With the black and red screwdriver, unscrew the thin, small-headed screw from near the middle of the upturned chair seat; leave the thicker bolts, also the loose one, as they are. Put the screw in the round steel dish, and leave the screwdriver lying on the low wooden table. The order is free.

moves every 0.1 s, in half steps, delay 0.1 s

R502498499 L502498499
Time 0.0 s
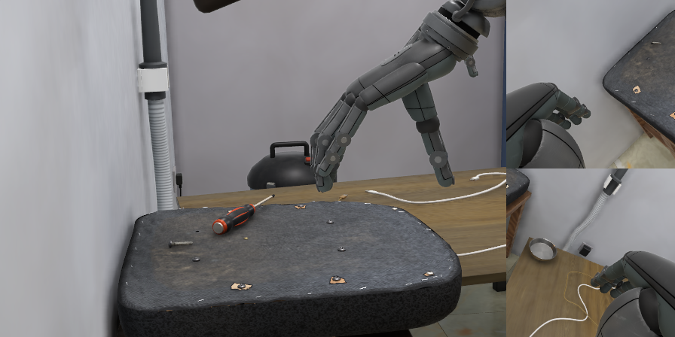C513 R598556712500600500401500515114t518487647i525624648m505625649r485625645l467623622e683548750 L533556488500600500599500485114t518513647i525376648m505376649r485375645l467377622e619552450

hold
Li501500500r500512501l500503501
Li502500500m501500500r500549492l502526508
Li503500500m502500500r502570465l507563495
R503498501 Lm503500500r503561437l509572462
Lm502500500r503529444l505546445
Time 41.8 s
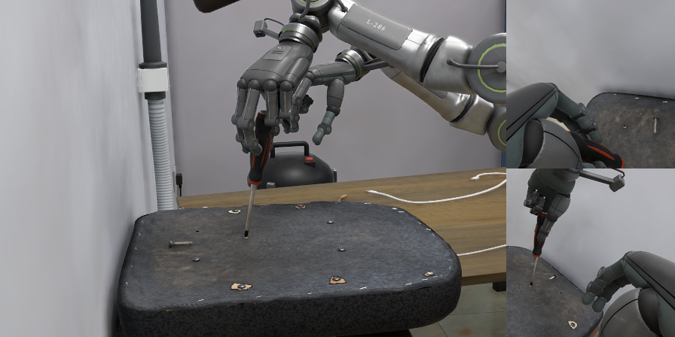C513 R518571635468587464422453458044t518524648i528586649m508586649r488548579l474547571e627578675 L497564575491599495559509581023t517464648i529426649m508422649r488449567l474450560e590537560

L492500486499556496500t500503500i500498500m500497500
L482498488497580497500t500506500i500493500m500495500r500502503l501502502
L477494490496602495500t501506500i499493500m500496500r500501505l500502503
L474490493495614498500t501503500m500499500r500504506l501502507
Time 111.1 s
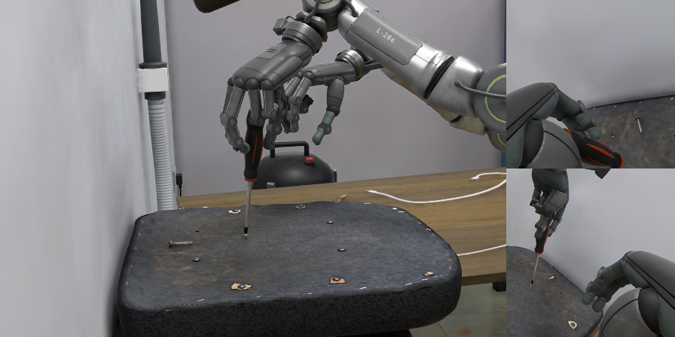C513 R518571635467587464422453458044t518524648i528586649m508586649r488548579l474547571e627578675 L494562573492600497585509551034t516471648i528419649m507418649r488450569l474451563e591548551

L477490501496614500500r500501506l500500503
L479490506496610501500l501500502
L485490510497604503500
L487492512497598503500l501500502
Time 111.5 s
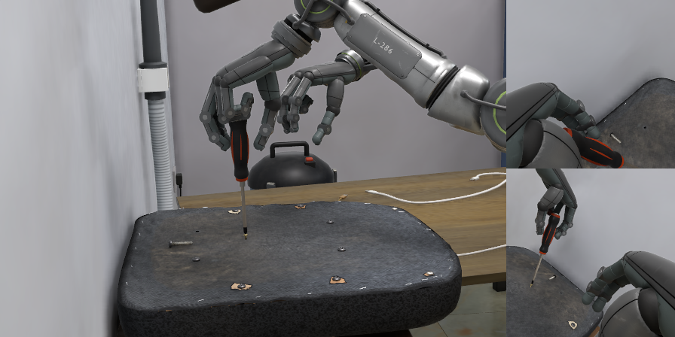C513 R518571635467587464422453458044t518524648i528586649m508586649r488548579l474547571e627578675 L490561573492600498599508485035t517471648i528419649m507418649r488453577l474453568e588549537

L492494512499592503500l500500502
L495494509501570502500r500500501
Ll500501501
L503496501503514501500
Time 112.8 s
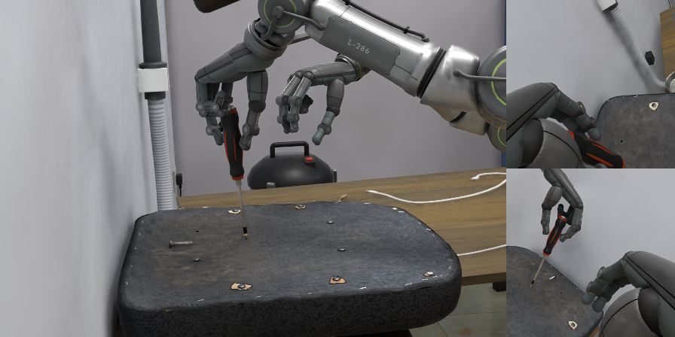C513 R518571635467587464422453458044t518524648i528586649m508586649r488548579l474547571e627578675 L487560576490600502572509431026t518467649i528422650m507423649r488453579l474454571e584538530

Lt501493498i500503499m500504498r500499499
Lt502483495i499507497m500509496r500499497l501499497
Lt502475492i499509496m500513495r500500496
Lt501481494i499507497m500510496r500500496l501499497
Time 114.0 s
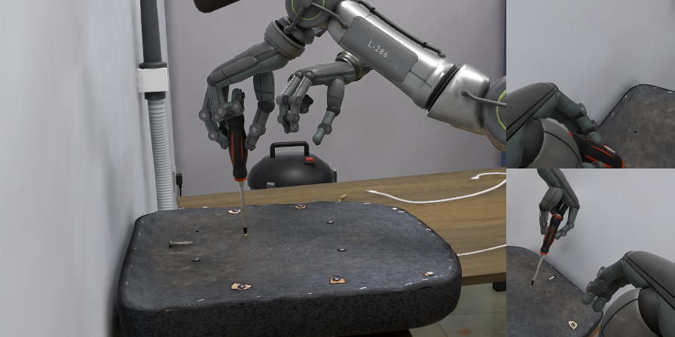C513 R518571635467587464422453458044t518524648i528586649m508586649r488548579l474547571e627578675 L489561573491600501597509476019t515464648i528429648m508425649r488451570l475452563e587548534

L528508495506384498500
L532508500504382500500r499499498l500499499
L533508506503382501500
L529508508501398502500
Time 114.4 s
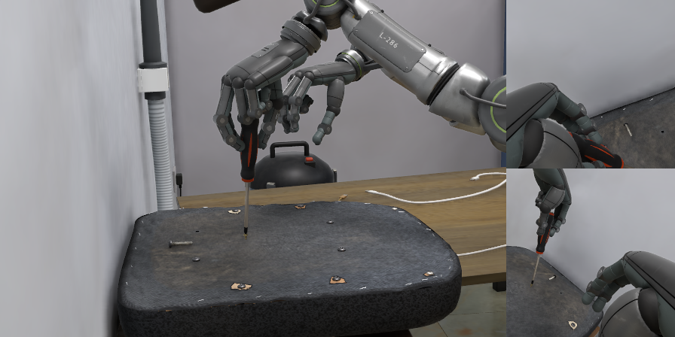C513 R518571635467587464422453458044t518524648i528586649m508586649r488548579l474547571e627578675 L493561572491600500590508543019t516463647i528429648m507425649r488450567l474450561e590550546

L522506511498422501500
L516506509498442501500
L512506508497452499500
L512506508499456498500
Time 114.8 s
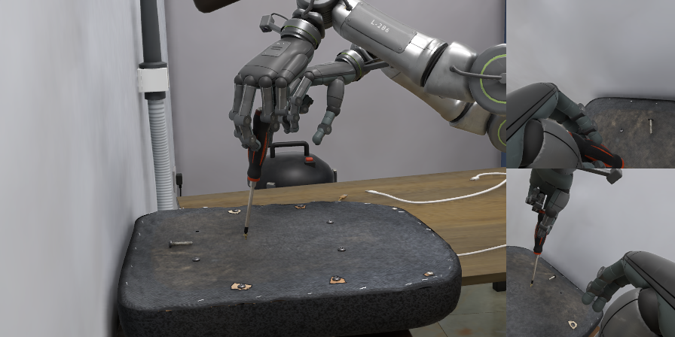C513 R518571635467587464422453458044t518524648i528586649m508586649r488548579l474547571e627578675 L496561574491599496561509578019t516463647i528429648m507425649r488450567l474450560e590540558

L510506509499458498500
L510506504500466500500
L509506501500478500500
Lt507474491r500499499
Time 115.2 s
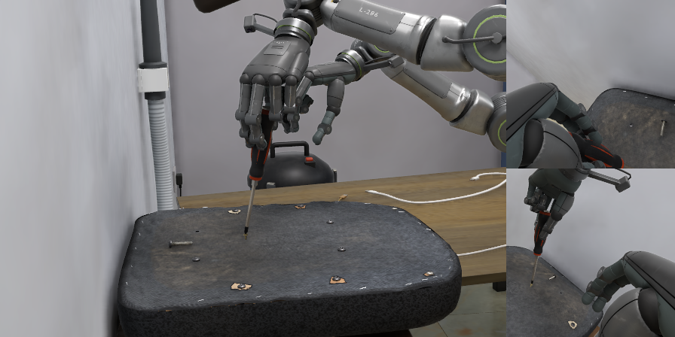C513 R518571635467587464422453458044t518524648i528586649m508586649r488548579l474547571e627578675 L497561576491599494542509590019t516463647i528428648m507425649r488450567l474450560e590527564

hold
hold
L507506497499500498500
hold
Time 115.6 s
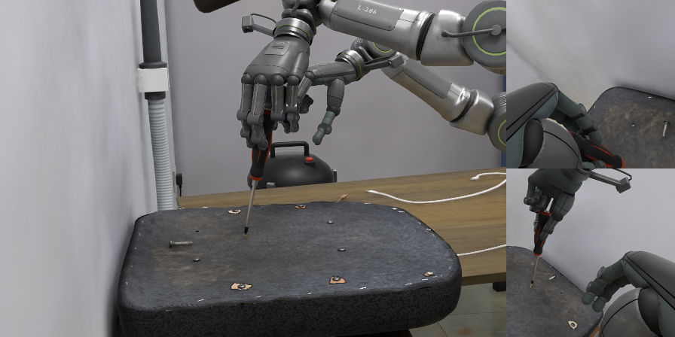C513 R518571635467587464422453458044t518524648i528586649m508586649r488548579l474547571e627578675 L497561576491599494540509591019t517463647i528428648m507425649r488449566l474450560e590525565

hold
L505506496
hold
hold
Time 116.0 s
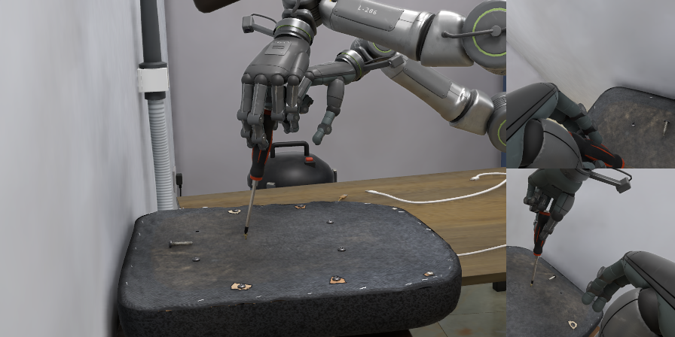C513 R518571635467587464422453458044t518524648i528586649m508586649r488548579l474547571e627578675 L498561576492599494540509591019t517463647i528428648m507425649r488449566l474450560e590525565

hold
L501506493499512498500t503487496i499505498m500508497
L500506489499526498500t501500500i500501500m500501500
L498506486499538498500t500501500i500499500m500499500
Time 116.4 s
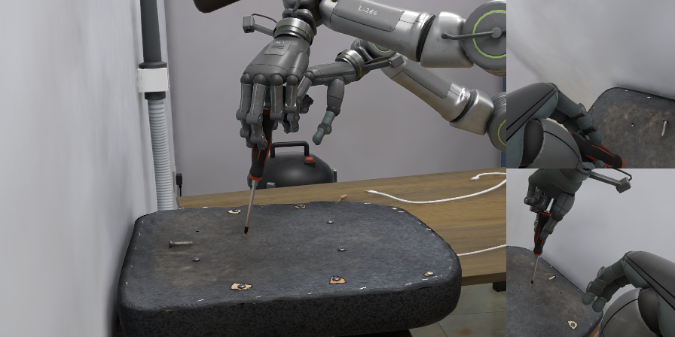C513 R518571635467587464422453458044t518524648i528586649m508586649r488548579l474547571e627578675 L497561576492599494544509590020t517464648i528428648m507425649r488449566l474450560e590525564

L498506486499540498500
L497504486499542498500t500500499i500499500m500499500
L497502488499542498500t500501500i500499500m500499500
L489502489499560498500t499505500i500495500m500495500r500500501l500500501
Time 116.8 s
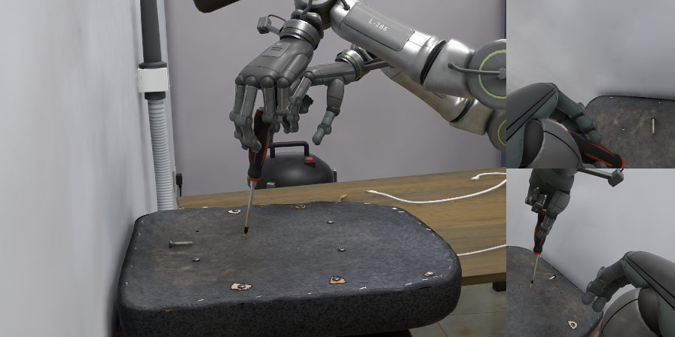C513 R518571635467587464422453458044t518524648i528586649m508586649r488548579l474547571e627578675 L496562574491600496564509577023t518465647i528426649m507423649r488449566l474450560e590539559

L482498488497584497500t499506500i500493500m500494499r500500504l500501502
L476494488495604498500t500505500i500493500r500502504l501503506
L474490493493614499500t501501500i500496500m501499500r500503508l502504506
L474488500494616500500i500499501r500501504l501502506
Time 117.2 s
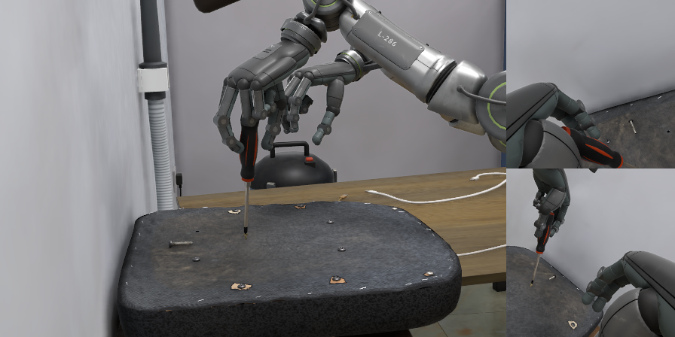C513 R518571635468587464422453458044t518524648i528586649m508586649r488548579l474547571e627578675 L493562572492600498593508536036t517471647i528418649m507417648r488450570l474452564e591548549

L478488505496614500500r500500502l500500504
L481490507496610501500r500500502l500499503
L487490510497602503500l501500502
L489492511500596504500r500500502l501500502
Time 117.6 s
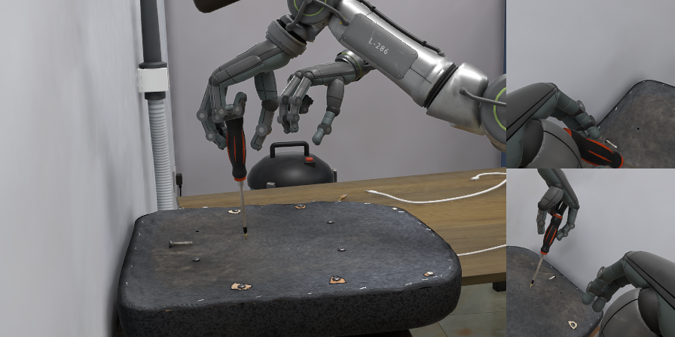C513 R518571635467587464422453458044t518524648i528586649m508586649r488548579l474547571e627578675 L489561574492600499595507469035t518470648i528418650m508418649r488451575l474453569e587548536

L493494509500582504500r500500502
L496494506501554504500r500500502
hold
Lr500501502
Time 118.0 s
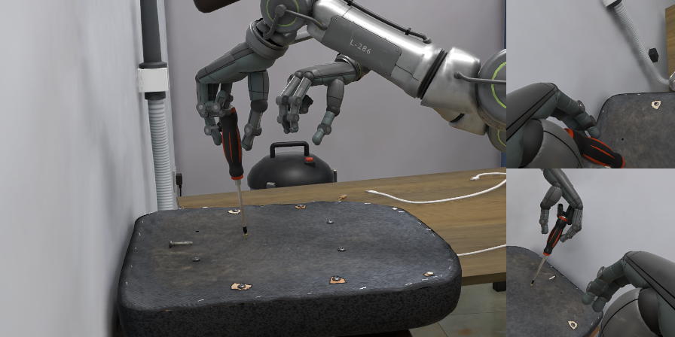C513 R518571635467587464422453458044t518524648i528586649m508586649r488548579l474547571e627578675 L487561575490599502573508432035t518470648i528418650m508418649r488451577l475453571e584539530

hold
hold
Lt500499501i500504500m500502500
Lt500495501i500507500m500506500
Lt500492500m500509500
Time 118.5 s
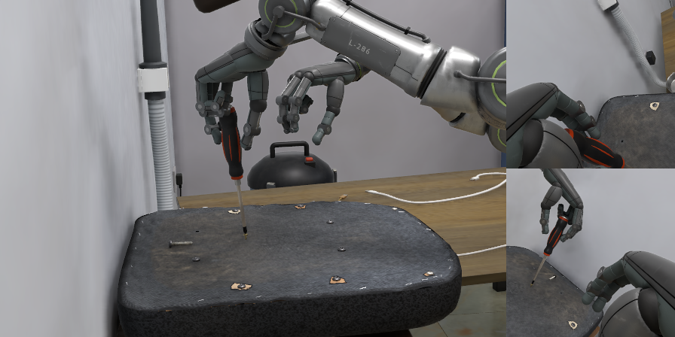C513 R518571635468587464422453458044t518524648i528586649m508586649r488548579l474547571e627578675 L487560575490599502572509431033t518470648i528420650m508419649r488452579l475453571e584539530

Lt500494500i500507500m500505500
Lt500498500i500506500
Lt501492498i499504498m499503498r500500499l500500499
Lt502481494i499507497m499508496r500500497l500500497
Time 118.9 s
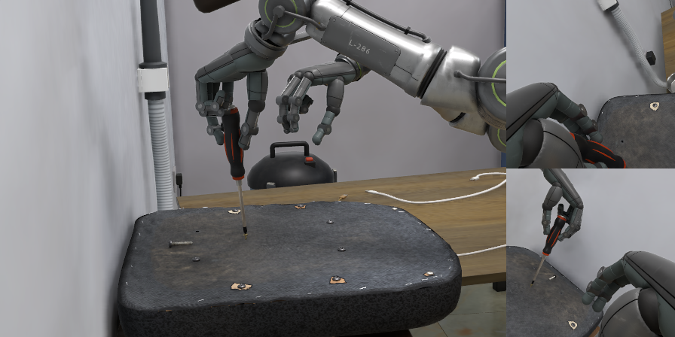C513 R518571635467587464422453458044t518524648i528586649m508586649r488548579l474547571e627578675 L487560575490599503572509431023t518466649i529427650m508424650r488452579l475453571e584539530

Lt502477492i498509496m499510495r500500496l501500497
L504498500t501482494i499508497m500509496l501499497
L504500500i498509498m500510497r500500497l501499497
L504502499500490500500r500500497l501499497
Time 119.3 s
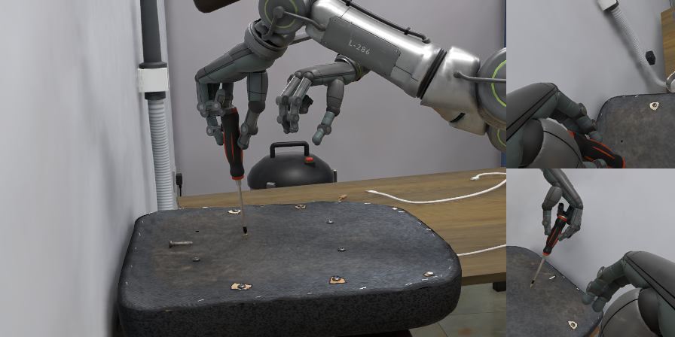C513 R518571635468587464422453458044t518524648i528586649m508586649r488548579l474547571e627578675 L487561575490599503572509431020t519463647i528427649m507424649r488452575l475453567e584539530

L507504495501464497500t500483495r500500497l500500497
L510508492503436497500t500482494i499509497m500510496r500499497l500500497
L513508488503418497500t501478493i499510496m500511495r500499497
L516510487504406499500t502475492i498511496m500513495r500499497l500499497
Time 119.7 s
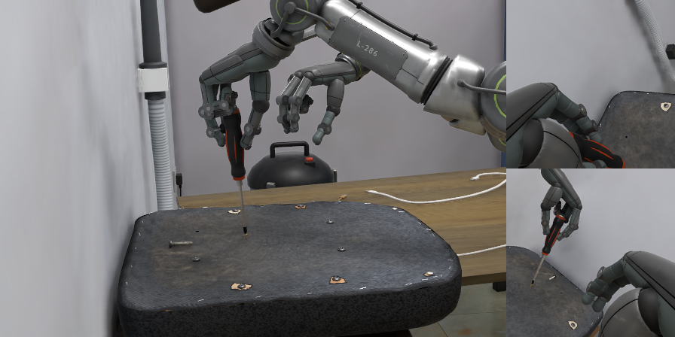C513 R518571635467587464422453458044t518524648i528586649m508586649r488548579l474547571e627578675 L488561575491600502586509450019t517464648i528428649m507425649r488452571l475452564e585543531

L519508488506398498500t504473491m499513495r500499497
L524508490506390498500i498509497
L528508495506384498500r499499498l500499499
L532508500504380500500
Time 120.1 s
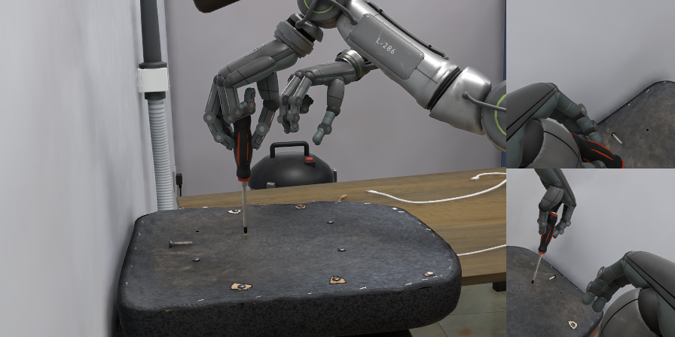C513 R518571635467587464422453458044t518524648i528586649m508586649r488548579l474547571e627578675 L491561572491600501599509508019t516464648i528429648m507425649r488451568l474451561e589550539

L533508506503380501500
L530508510501398502500r500498499
L523508510498422501500
L516508509498444501500
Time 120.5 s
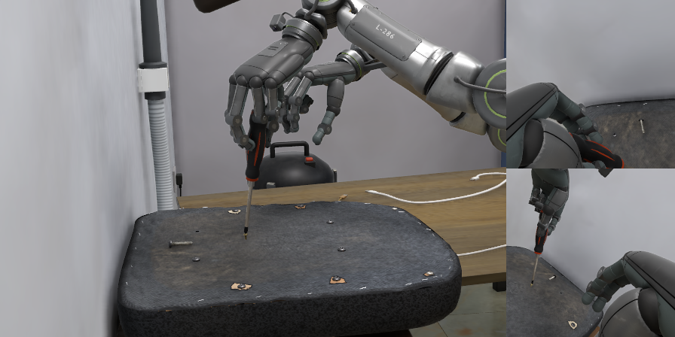C513 R518571635467587464422453458044t518524648i528586649m508586649r488548579l474547571e627578675 L495561573491600498573508568019t516463648i528429648m507425649r488450567l474450561e591545553

L512508508499454498500
L510508509499456498500
L510508509499458498500
L511508506499464498500
